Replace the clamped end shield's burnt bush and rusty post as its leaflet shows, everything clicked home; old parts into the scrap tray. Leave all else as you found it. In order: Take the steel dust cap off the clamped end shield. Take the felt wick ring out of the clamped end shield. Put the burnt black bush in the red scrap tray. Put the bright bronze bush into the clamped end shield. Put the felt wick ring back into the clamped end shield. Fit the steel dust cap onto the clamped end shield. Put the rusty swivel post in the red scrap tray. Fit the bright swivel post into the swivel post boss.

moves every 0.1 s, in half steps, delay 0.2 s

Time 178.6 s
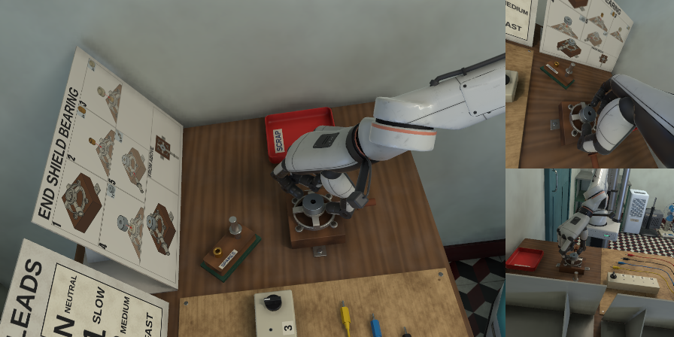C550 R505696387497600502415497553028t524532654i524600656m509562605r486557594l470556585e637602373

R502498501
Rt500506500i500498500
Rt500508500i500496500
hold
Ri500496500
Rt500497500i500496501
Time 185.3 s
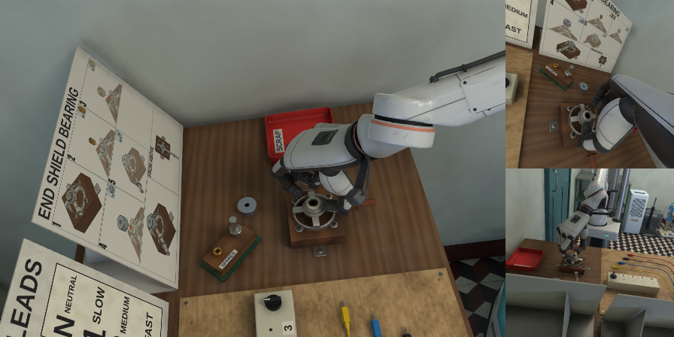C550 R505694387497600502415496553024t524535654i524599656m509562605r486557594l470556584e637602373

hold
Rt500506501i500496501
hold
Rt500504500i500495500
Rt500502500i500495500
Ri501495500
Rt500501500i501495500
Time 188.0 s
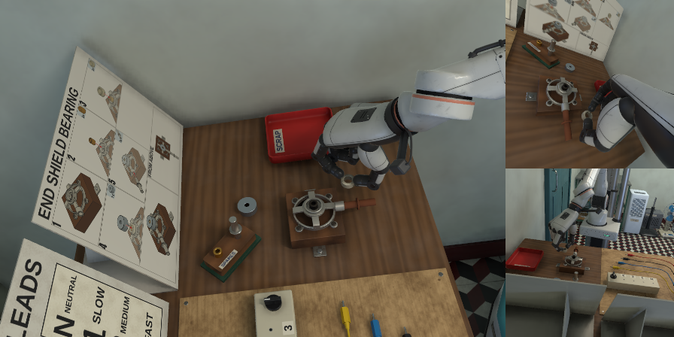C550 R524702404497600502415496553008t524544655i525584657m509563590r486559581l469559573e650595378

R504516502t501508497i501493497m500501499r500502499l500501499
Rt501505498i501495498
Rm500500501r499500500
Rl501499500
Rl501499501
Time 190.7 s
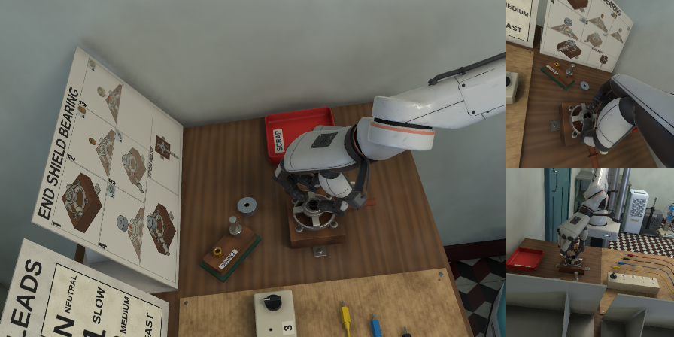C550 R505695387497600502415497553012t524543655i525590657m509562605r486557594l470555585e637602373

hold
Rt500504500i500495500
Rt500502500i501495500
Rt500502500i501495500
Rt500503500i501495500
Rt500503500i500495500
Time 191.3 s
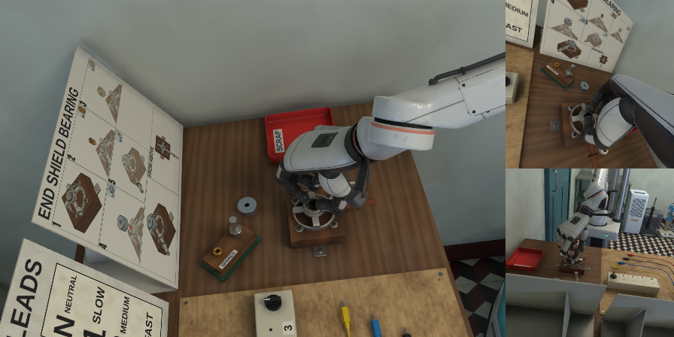C550 R505695387497600502415497553003t524548655i526584657m509562605r486557594l470555585e637602373

Rt500504500i500495500
Rt500501499i500498499
Rt501503498i501496497m500500497r500500497l500500498
R504494502i501497497m500500496r500500496l500500496
R502482501t501506498i501495498m500500495r500500496
R502470505t501507497m500500495r500500496l501501497
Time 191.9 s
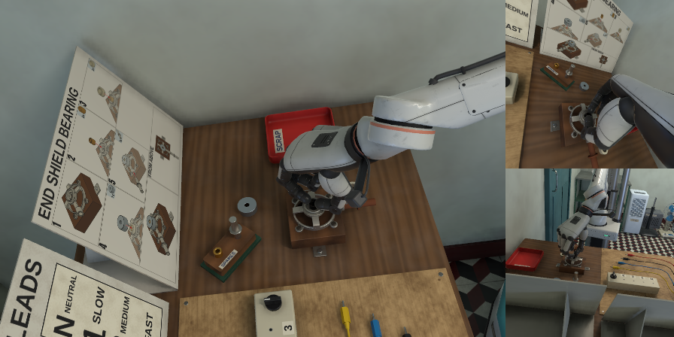C550 R505695387497600502415496553000t524550655i526580657m509562605r486557593l470555584e637602373

R501460514500498500500i501494498m500500495r500501496l501501497
R499462536500494500500t501508497i501493497m500500496r500501496l501501497
R497474566500486500500i501492496m500501496r500501497l500501497
R493494589498476499500t501509496m500501497r500501497l500501497
R493506598497470501500i502491495m500501497r500501497
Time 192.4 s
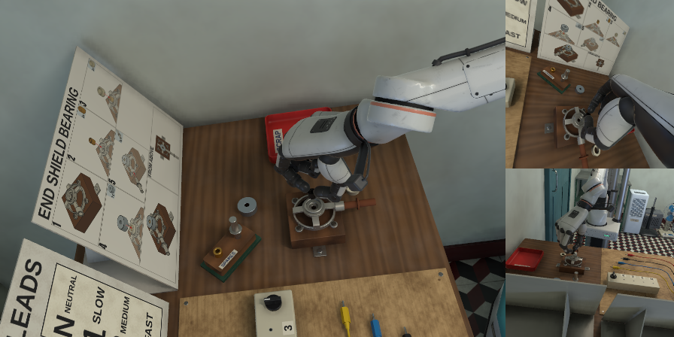C550 R505687390497600502414496551000t524550655i526580657m509562597r486558586l470557578e638601374

R494516601499466502500t501510495m500501497r500501497l500501498
R494522596501466503500
R495530595499468502500t501511495i501490495m500500498r499502498l500501498
R495542595498468504500
R495550586498472504500
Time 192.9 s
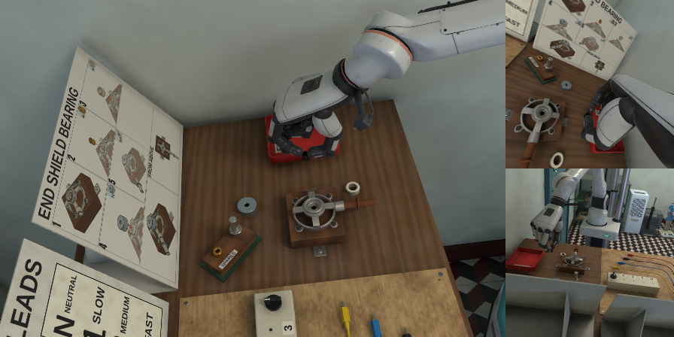C550 R502691418498600501403498522000t524550655i526579657m509564591r486559582l469559574e634606389

R498554563499482502500m500501499r500501498
R499550536499492502500
R500538516
R502524505501500503500
hold
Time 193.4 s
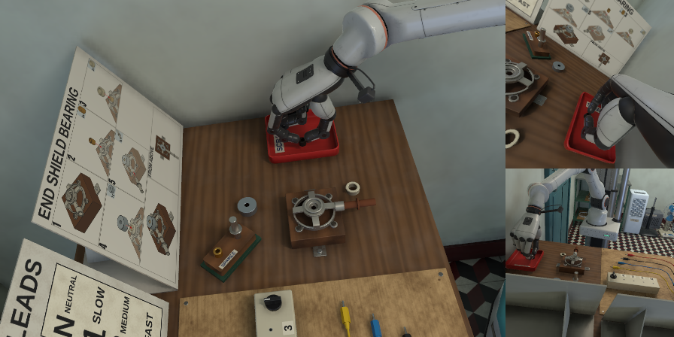C550 R501703434497600500400497504001t524550655i526579657m509564590r486561580l469559573e628613398

R503502499t501508496i501493496m500500499l501501499
Rt501507497i501494497
R503502499t501508496i501493496
Rt501506497i501495497
Rt500502499i500498499l500500501
R503500499t500499500i500501500
R503488499t500498500
R502474496t500497500i500502500
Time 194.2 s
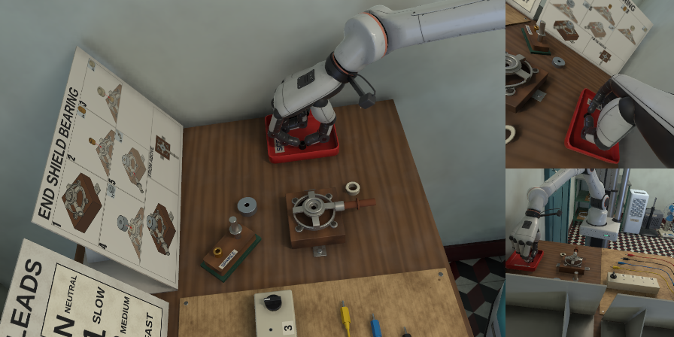C550 R501706435496600500400496504001t524550655i526580657m510564589r486561579l469560572e628613398

R497462489t500495500i499506500m500499504r500499502l501498503
R491464475t501495500i499508500m500499508r501495505l501498504
R477472449t500498500m499499508r500499507l501497507
R469478431m499500509r500499505l500499505
R473486436t500501500m500499508r500499503l500500504
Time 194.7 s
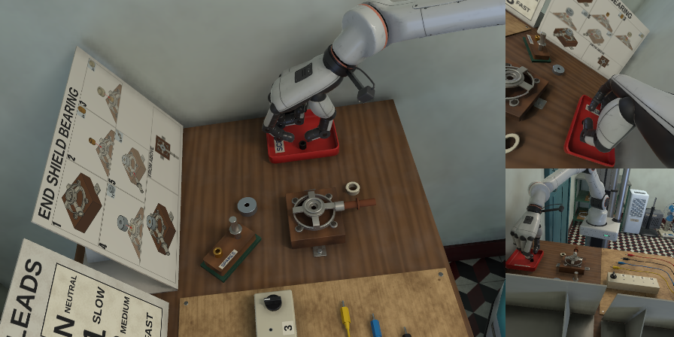C550 R500699431496600500400496504010t524544655i525587657m509563595r486558583l469558576e629612397

R483492455m500498506r500500503l501500502
R492496477m500500503r500500503l501500502
Rm500500502r500500503l501500502
Rr500500503l500500502
Rr500500503l500499502
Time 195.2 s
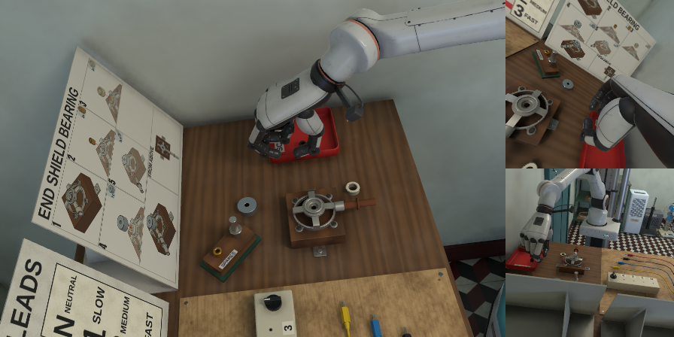C550 R494697419497600501400497504009t524545655i525589657m509562604r486558590l469557582e626612392

hold
Rr500499502l501499501
R503498499
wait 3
B505502500
B517505500
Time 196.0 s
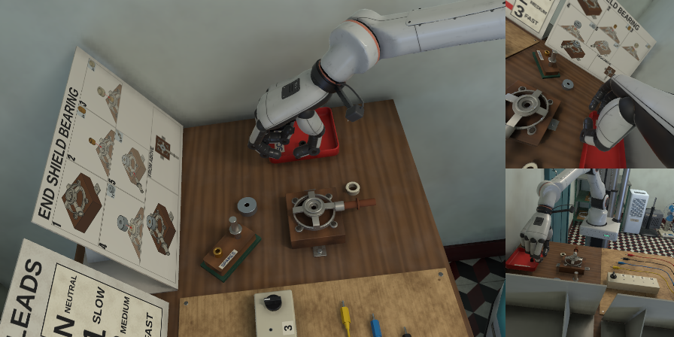C550 R494697419496600500400496504009t524545655i525589657m509561605r486557594l470556585e626612392

B529509500
B531510499
B523508499
hold
hold
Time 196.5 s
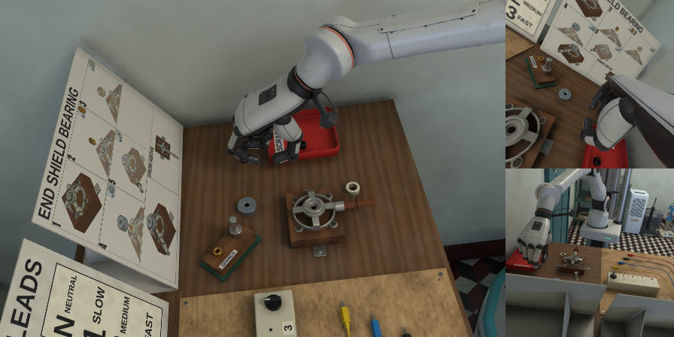C550 R482697416497600500400497504009t524545655i525589657m509561605r486557594l470556585e616613389

hold
hold
hold
R501498498
hold
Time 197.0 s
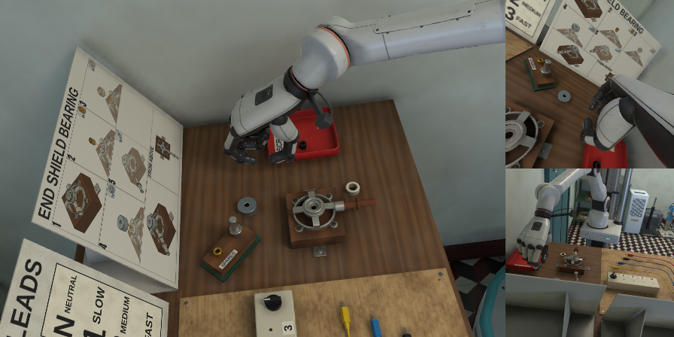C550 R482697416496600500400496504009t524545655i525589657m509561605r486557594l470556585e614612389

hold
hold
R496488486
R488478471
R479466450
R471460435
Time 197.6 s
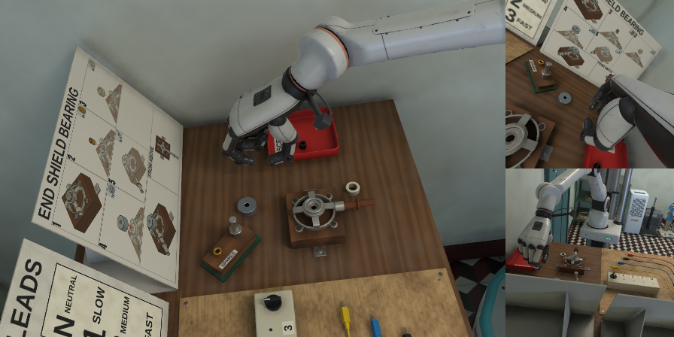C550 R481695414496600500400496504009t524545655i525589657m509561605r486557594l470556585e614612388

R463456417
R459456406
R457464402
R456474400
R457494402
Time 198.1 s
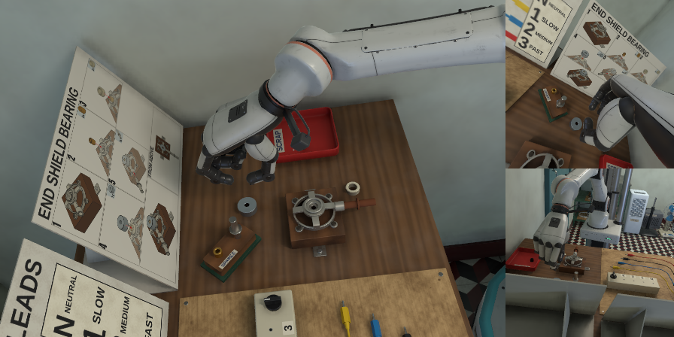C550 R471685393497600500400497505009t524545655i525589657m509561605r486557594l470556585e609615381

R461512411
R470534432499498502500
R481546456
R490546476
R498536492
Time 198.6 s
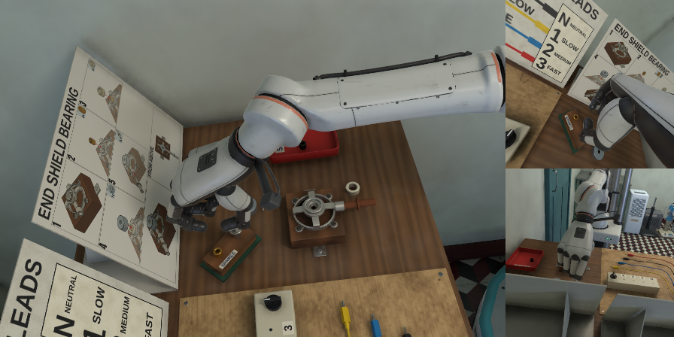C550 R461688371497600501400497504009t524545655i525589657m509561605r486557594l470556585e600625372

R502518501
hold
hold
hold
hold
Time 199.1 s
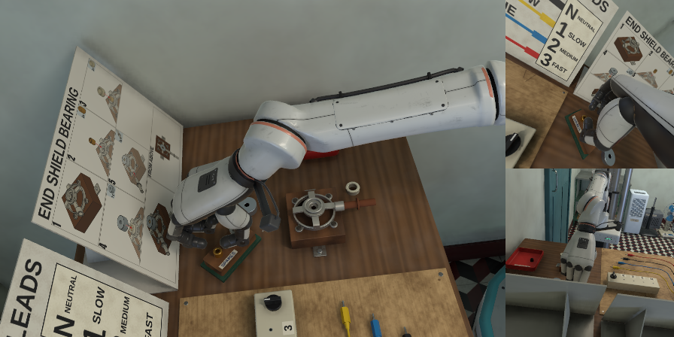C550 R459695368496600500400496504009t524545655i525589657m509561605r486557594l470556585e599627371

hold
R503498504
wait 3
R502502501
R500508500
R500514500
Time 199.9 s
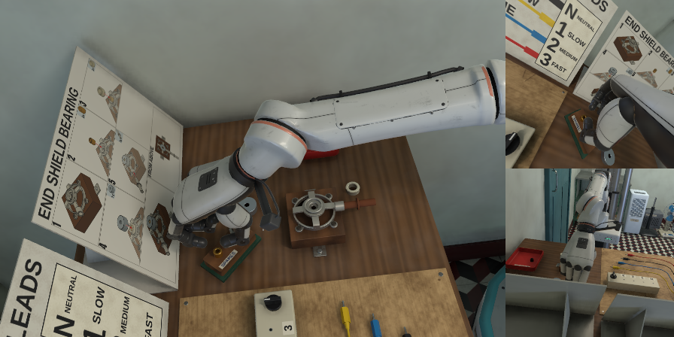C550 R459695369496600500400496504009t524545655i525589657m509561605r486557594l470556585e599627371

R502514501
R504516502
R502516501
R502510501
hold
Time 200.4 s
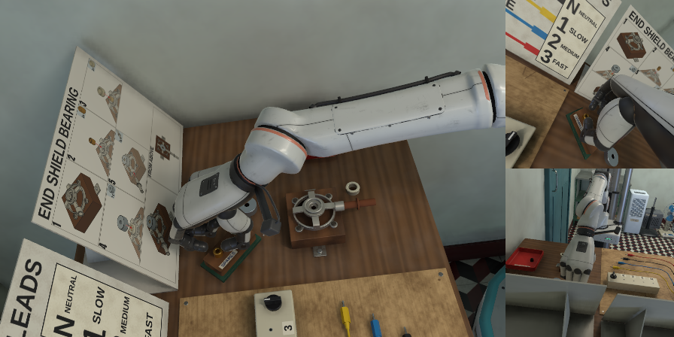C550 R459699369496600500400496504009t524545655i525589657m509561605r486557594l470556585e598628371

hold
R502498501
hold
hold
R502498501
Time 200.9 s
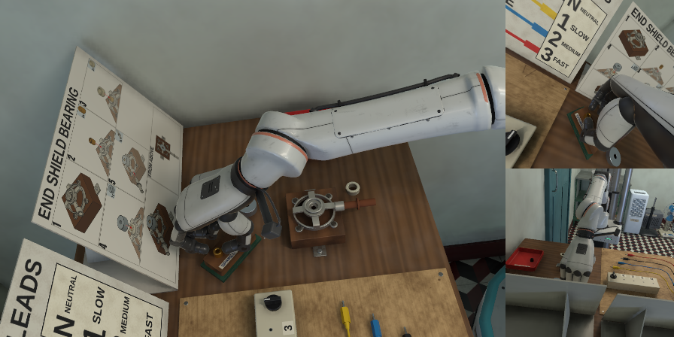C550 R459700369496600500400496504009t524545655i525589657m509561605r486557594l470556585e598628371

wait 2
Rt500505500i500494500
hold
Ri501494499
Rt500503499i501494499
Ri501494500
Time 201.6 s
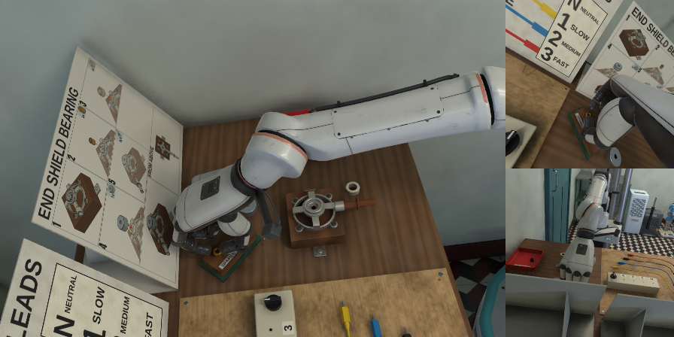C550 R459701369496600500400496504002t524549655i525584657m509561605r486557594l470556585e598628371

Rt500503500i500495500
Rt500500499i500498498r499500499
Rt501503498i501498497m500500497r499501497l500500498
R502494501m500500496r500500496l500500496
R504482500t501506498i501495498m500500495r500500496
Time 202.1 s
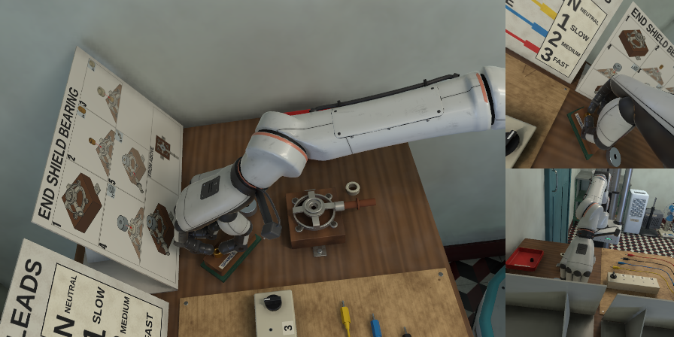C550 R459701369496600500400496504000t524550654i526580656m509561605r486557593l470556584e598628371

R516468495500502500500m500500495r500500496l501501496
R538462488500504500500t501507498i501494498m500500495r500501496l501501497
R562460485500512500500t501507497i501493497m500500496r500501496l501501497
R584460486500522500500t501508497i501492497m500500496r500501497l500501497
R600464495501530498500t501508496i501492496m500501496r500501497l500501497
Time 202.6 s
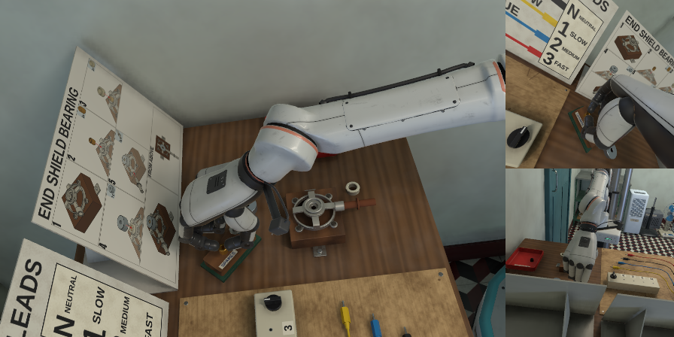C550 R464694367496600500400496507000t525551655i526580657m509562597r486557587l470557578e602622370

R608470514502536496500
R608480535500538496500t501510495i502491495m500501497r499501497l500501498
R601488556500540496500
R587502571502536496500m500501497r500502498l500501498
R566512576502528496500
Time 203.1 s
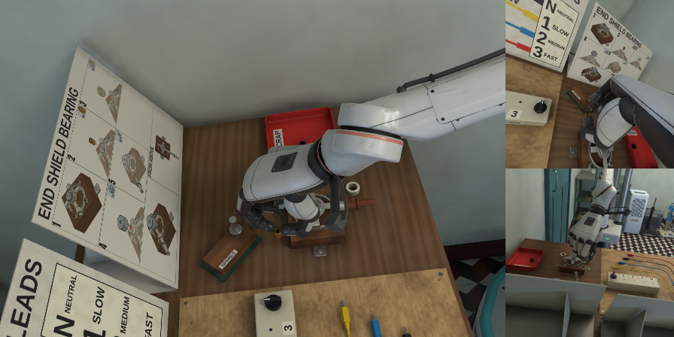C550 R494687372495600500409495540000t524551655i526580657m509563591r486559582l469559574e629599368

R547518566503518495500i501490495r500502498
R527522548
R511516526502502496500
R505508512
R503500504t501508496i502492495l500500499
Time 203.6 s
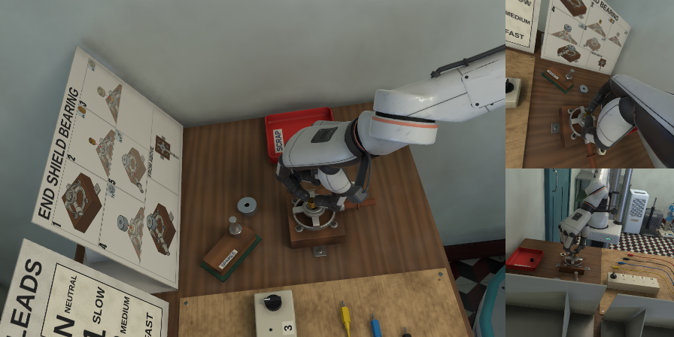C550 R505691386496600502415496553000t524551655i526580657m509564589r486561580l469559573e636596371

Rt501505498i501494497
Ri501495497l501500500
hold
Rm500500501l501500501
R502500501r500500501
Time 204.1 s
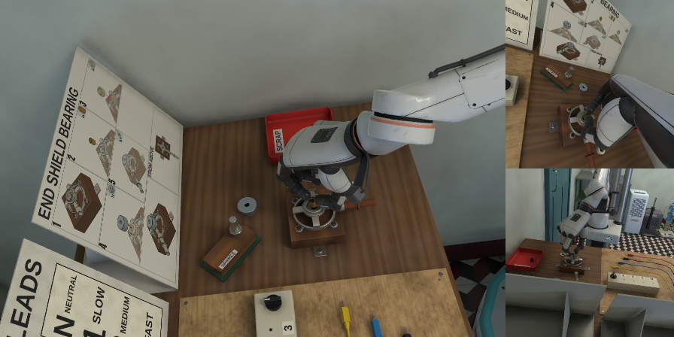C550 R505692387497600502415497553000t524550655i526580657m509564589r486561579l469559572e635596371

R504502502
R504504502
R502506501
R502508501
R502510501
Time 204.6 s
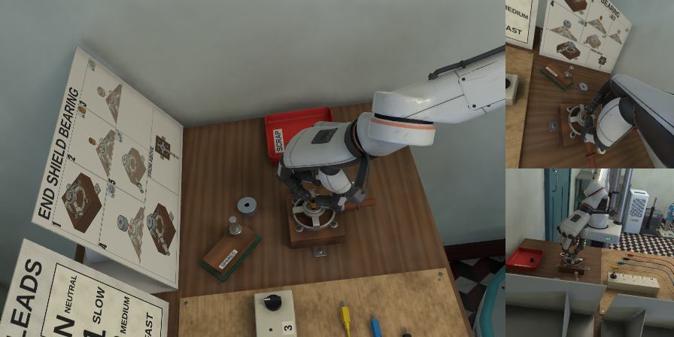C550 R505693387497600502415497553000t524550655i526580657m509564590r486561581l469559573e635596371

R502506501
hold
Rt501506497i501494497
Rt501507497r499500499
Rt501508496i501492496m500500499
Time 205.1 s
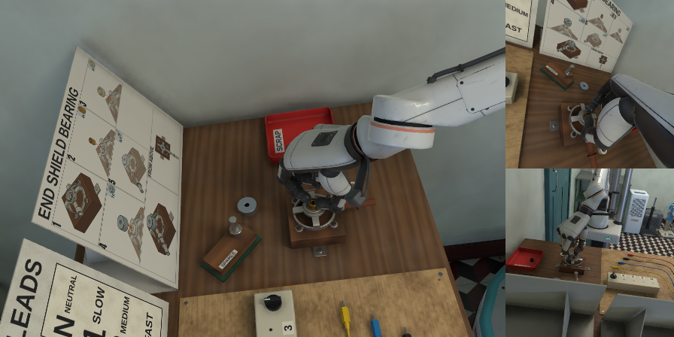C550 R505694387497600502415497553000t524550655i526580657m509564590r486561581l469559573e635596371

R503494499t501505498i501495498l500500499
R503488499
R502484501m500500501l501500500
R502486501
R502490501l501500501
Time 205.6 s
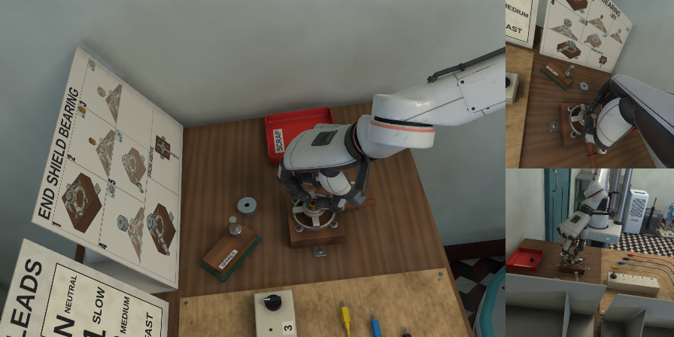C550 R505693387497600502415497553000t524550655i526580657m509564589r485561580l468559572e635596371

hold
hold
hold
R502502501
R502508501
R502510501
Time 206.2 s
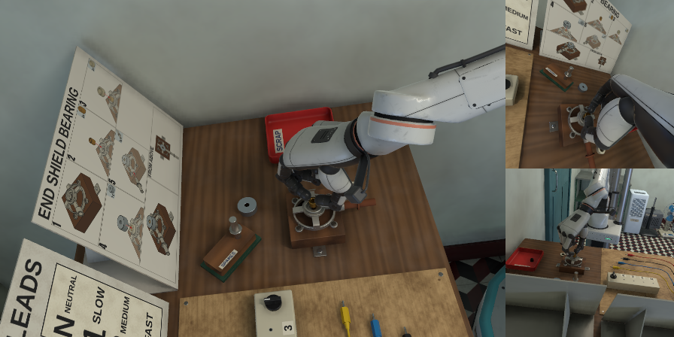C550 R505692387497600502415497553000t524550655i526580657m509564590r485561580l469559573e635596371

R502508501
R502504501
hold
hold
hold
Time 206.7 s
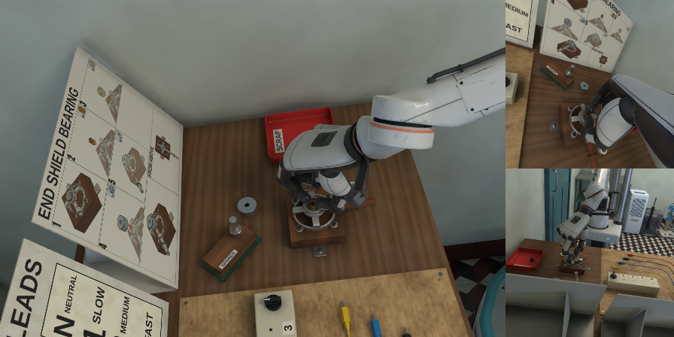C550 R505694387497600502415497553000t524550655i526580657m509564590r485561580l469559573e635596371

Rt500503499i500498499
R503498499500502500500t500499500i500499500l500500501
Ri500501500l500500501
R502498501t500498500i500502500l501500500
R502488501t500497500i500503500l501500500
R503474504t500496500i499506500m500499502r500499502l501499501
R514466512499498502500t500492500i499510500m500499508r500498506l500499502
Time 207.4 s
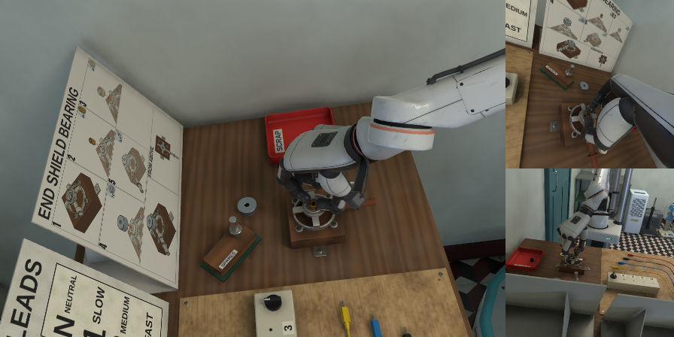C550 R505694387498600502416497554003t524548655i526582657m509564590r485561580l469559573e635596371

R530472525t500492500i499510499m500498510l501496505
R553492546t500495499m499499510r501496506l501498508
R570518560m499500507r501497505
R574542562r500498504l501500505
R563554552r500500503
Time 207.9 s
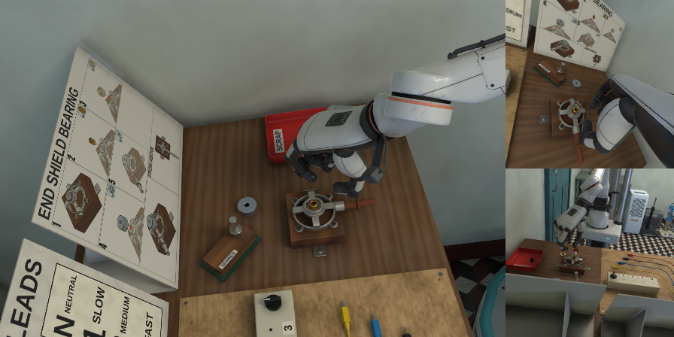C550 R513690394497600502415496553016t524540655i525593656m509561602r486556588l469556580e642593372

R543550534m500500501l501500502
R524538519r500501502
R508520506
Rr500501502
hold
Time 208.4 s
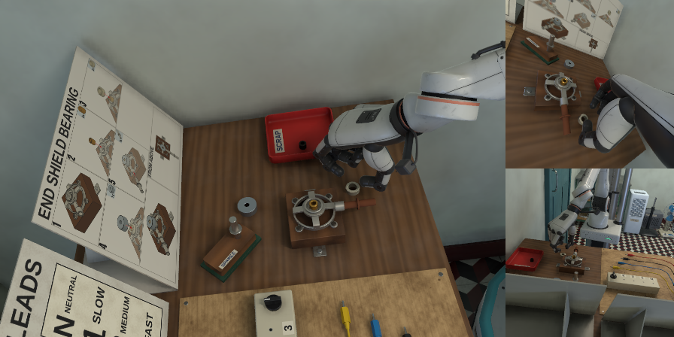C550 R525702404497600501415496553017t524539654i525594656m509562605r486556592l470556584e649591374

hold
hold
R502510501
R504520502
R504526500
R503520499
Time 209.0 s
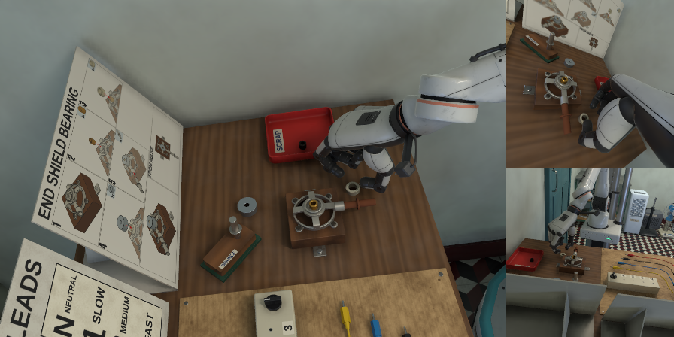C550 R525704404497600502415497553017t524539654i525594656m509562605r486557594l470556584e647592375

R500512500
R502502501
hold
hold
hold
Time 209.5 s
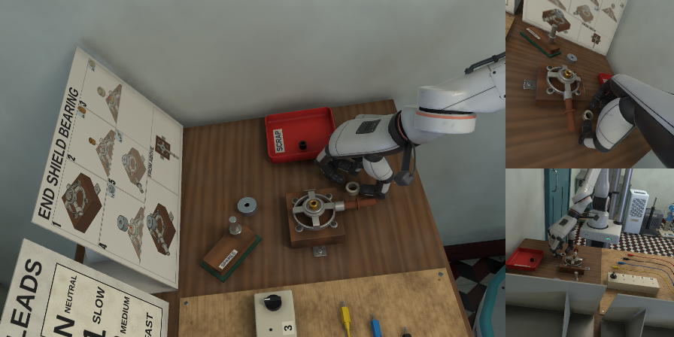C550 R525708404497600502415496553017t524539654i525594656m509562605r486557594l470556584e645592375

hold
Rt500505500i500495500
hold
Ri500495500
Ri500495500
Rt500501500i500495500
Rt500502501i501495500
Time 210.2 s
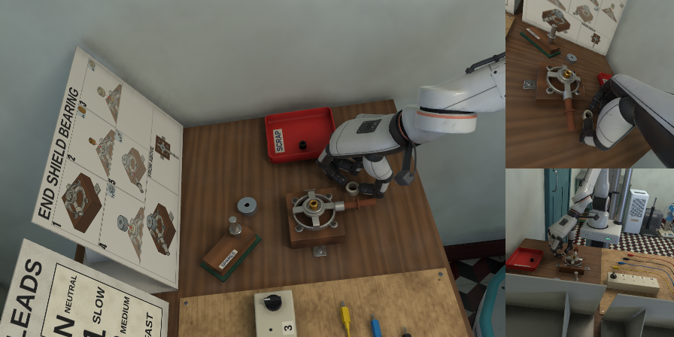C550 R525708404497600502415496553010t524544654i525589657m509561605r486557594l470556584e646592375

Rt500503501i501494500
Rt500499500i500499499
Rt500503498i500496498m500500499r500500499l500500499
Rt501507496i501494496m500500496r500500496l500500496
Rt501509496i501491496m500500495l501500496
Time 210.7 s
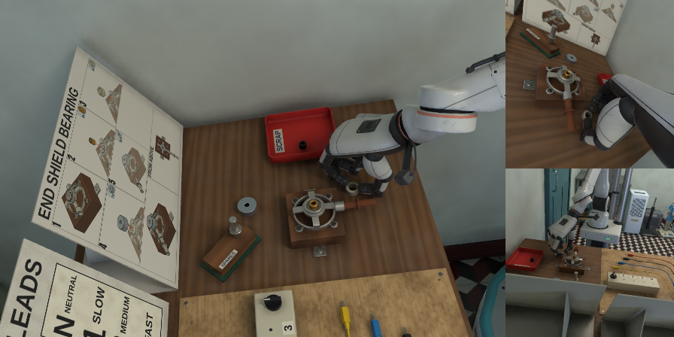C550 R525707404497600502415496553007t524545656i525585658m509561605r486557594l470556584e646592375

Rm500500495r500500496l501501496
R500494500t501510496i502490496m500500496r500500496l501501496
R500482500m500500496r500500496
R496466498m500500496r500501496l500501497
R492454494m500500496r499501496l500501497
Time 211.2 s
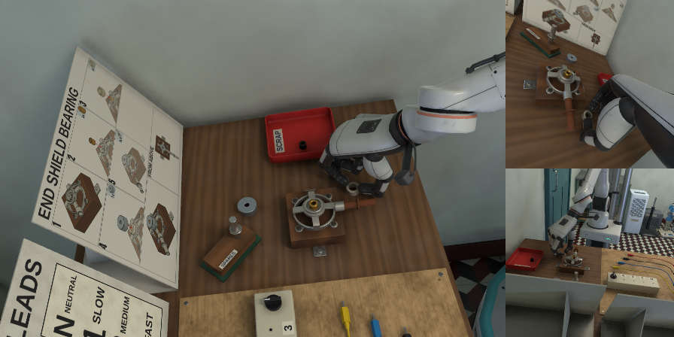C550 R525707404497600502415496553007t524545655i525585657m509562598r486557588l470557579e646592375

R479442480m500500496r499501496l500501497
R461436463m500501496r499501497l500501497
R444436452
R436446446m500502498r500502498l500501498
R441466448
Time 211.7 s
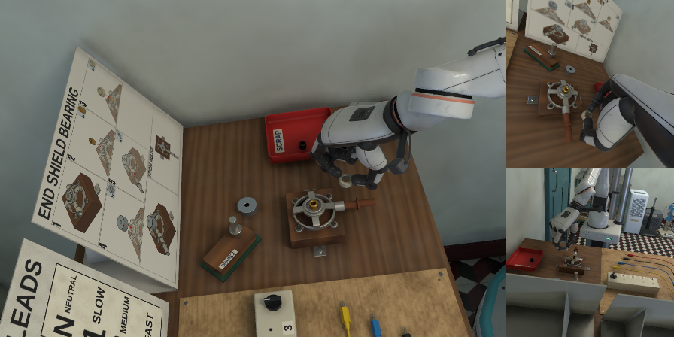C550 R520694400497600502415496553007t524545655i525585657m509562591r486558582l469558574e647592373

R454488459500500500500
R469508472m500500499r499502499
R483520484
R494520494
R500510500
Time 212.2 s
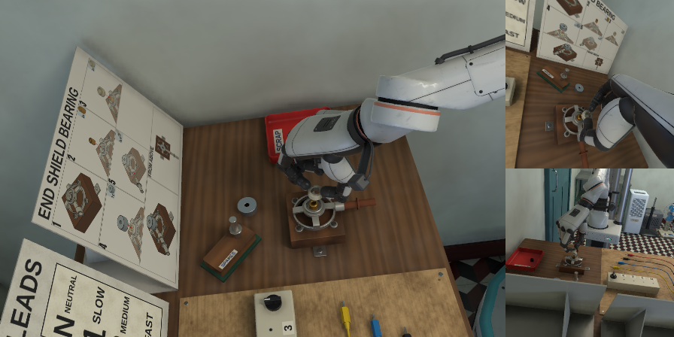C550 R506688388498600502416497554008t524545655i525585657m509564589r486560580l469559572e637595371

hold
hold
hold
hold
R502504501
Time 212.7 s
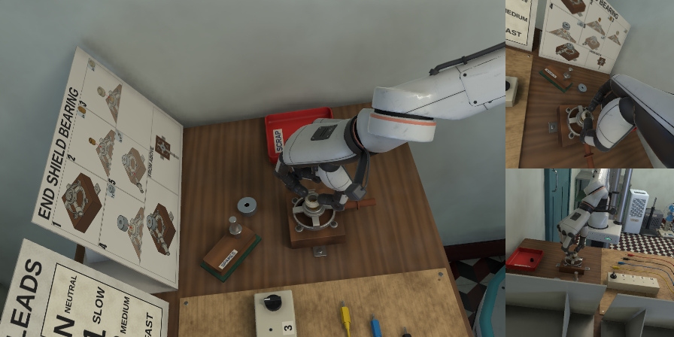C550 R505691387497600502415497553008t524545655i525585657m509564589r485561579l469560572e636596371

R502508501
R502512501
R502510501
R502510501
R502508501
R503506499
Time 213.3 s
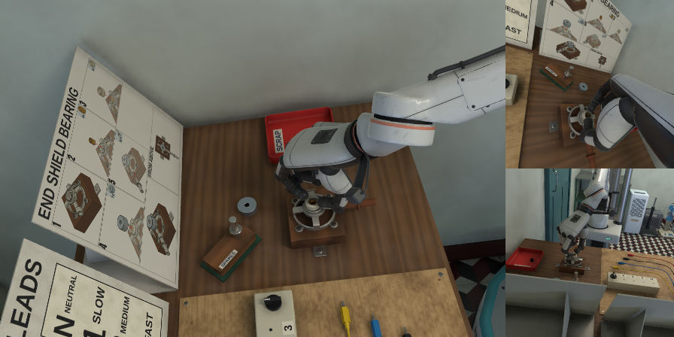C550 R505693387497600502415497553008t524545655i525585657m509564589r485561579l469560572e635596371

R503504499
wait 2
Rt501505498i501495498
Rt501500500i500499500
R503502499500502500500t500499500i500501500
R503500499t500498500i500502500
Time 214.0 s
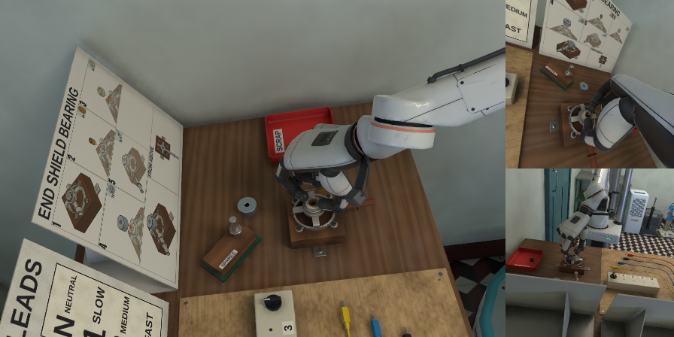C550 R505694387497600502416496553008t524544655i526585657m509564589r485561579l469560572e635596371

R502490501t500497500i500503500
R501478503500498500500t500497500i500504500
R491470504t499492500i498510500m500499506r500498505l501498505
R475470509t499489502i498513499m500499508l500498504
R448480517t499492501m500499508r501496506l501497508
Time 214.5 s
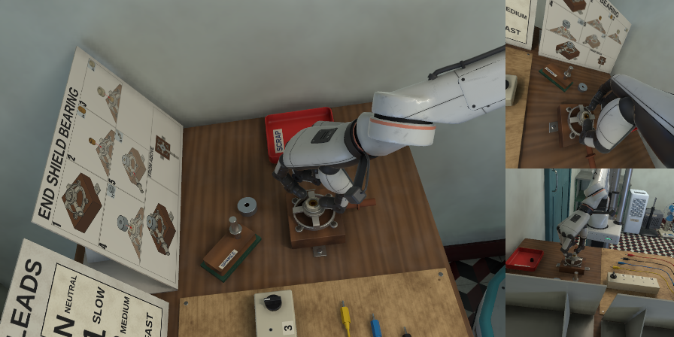C550 R504692387497600502416496553014t524541655i525589657m509564589r485561580l469559572e635596371

R424494523t500497499m500500509r500499507l500499505
R408514528m500500508r500499506l500500504
R404530531m500500506r500501505l501500502
R417540528r500500503l501500502
R436544523r500500503l501500502
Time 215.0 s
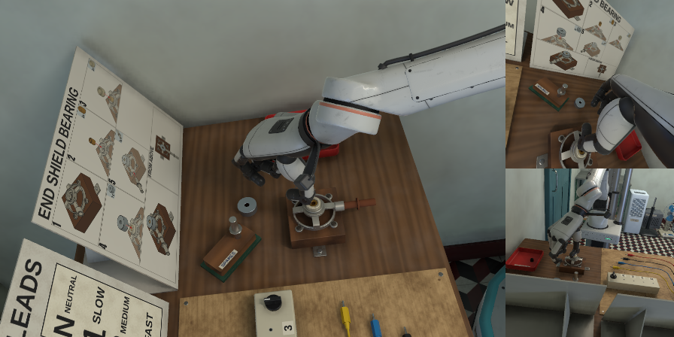C550 R486691393498600502415498553028t523532655i524601656m509562604r486557590l469557581e621604373

R458540514l500500502
R477530508
R492514502l501499501
hold
R502498501
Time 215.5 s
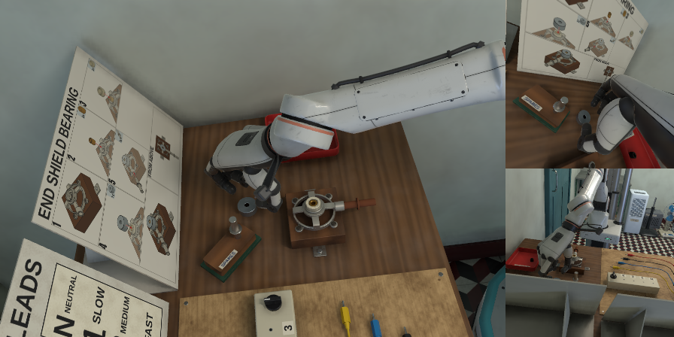C550 R473701397498600502415497553028t524532655i524601656m509562605r486557594l469556584e606617375

hold
hold
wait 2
R503496499
hold
hold
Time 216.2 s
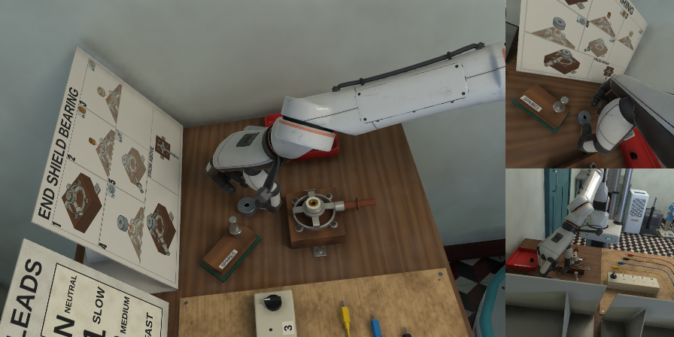C550 R472701397497600502416496553028t524532655i524601656m509562605r486557594l470555584e606617375

R502498501
hold
R502500501
R502506501
R504512502
R503514504
R501514503
R502518501
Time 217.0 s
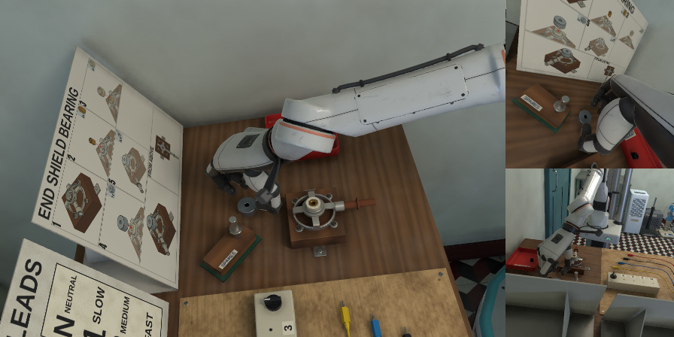C550 R473703397497600502416496553028t524532655i524601656m509562605r486557594l470555584e606617375

R503516499
hold
hold
hold
Rt500508500i500495500
